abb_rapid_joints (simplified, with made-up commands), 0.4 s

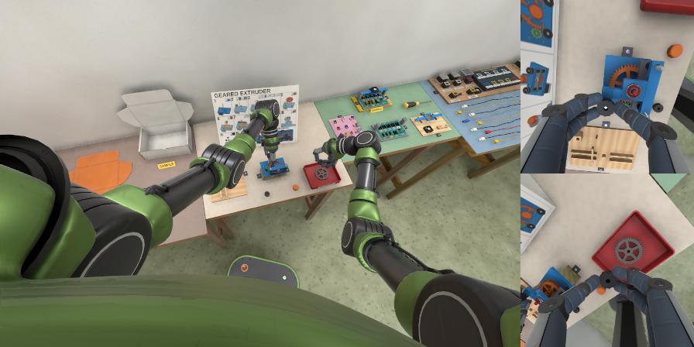R joints 4 21 68 52 -82 95, 621 -144 133, 5 20 -98, -23 -95 -21, 16, tips 0 -18 145, 12 15 146, -12 15 146. L joints -10 39 39 24 -109 39, 609 85 116, 2 0 -100, -89 -46 -2, 15, tips 0 17 144, 12 -15 146, -12 -16 146. Torso joints 826. Base. Head 13 63. Camera 97 14 961, 44 10 -89, 22 -98 0
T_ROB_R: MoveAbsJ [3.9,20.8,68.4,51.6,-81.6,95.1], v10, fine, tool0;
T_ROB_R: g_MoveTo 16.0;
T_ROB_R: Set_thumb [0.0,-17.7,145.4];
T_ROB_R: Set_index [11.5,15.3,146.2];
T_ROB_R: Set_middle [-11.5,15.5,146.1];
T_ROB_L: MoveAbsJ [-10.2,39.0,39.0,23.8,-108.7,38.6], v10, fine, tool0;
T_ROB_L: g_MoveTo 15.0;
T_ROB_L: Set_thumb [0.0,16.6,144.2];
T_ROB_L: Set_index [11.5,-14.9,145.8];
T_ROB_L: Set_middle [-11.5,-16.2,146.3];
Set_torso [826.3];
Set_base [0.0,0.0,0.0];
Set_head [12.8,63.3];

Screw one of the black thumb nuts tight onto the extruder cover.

T_ROB_R: g_MoveTo 1.5;
T_ROB_R: Set_thumb [0.0,-10.2,143.1];
T_ROB_R: Set_index [11.5,10.7,144.7];
T_ROB_R: Set_middle [-11.5,8.8,143.7];
T_ROB_L: MoveAbsJ [-16.3,44.6,28.6,-10.2,-110.8,-15.4], v400, fine, tool0;
T_ROB_L: g_MoveTo 0.0;
T_ROB_L: Set_thumb [0.0,6.4,140.2];
T_ROB_L: Set_index [11.5,-6.1,142.8];
T_ROB_L: Set_middle [-11.5,-6.2,143.2];
Set_base [0.0,-0.1,0.0];
